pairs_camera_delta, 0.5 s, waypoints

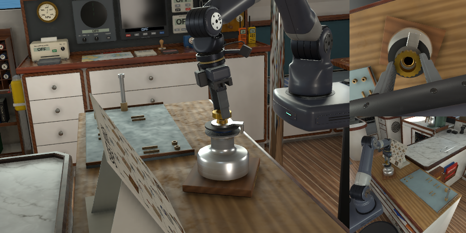R 118 -15 1099, 22 92 33, 24 28 -93, 45. Base. Camera 1368, -6 -95 -30

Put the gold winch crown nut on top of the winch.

position x=+0 y=+8 z=+3 rotation rx=+0.0 ry=+0.1 rz=+0.0 grip=-10 | base forward=+0 left=+0 turn_left=+0.0
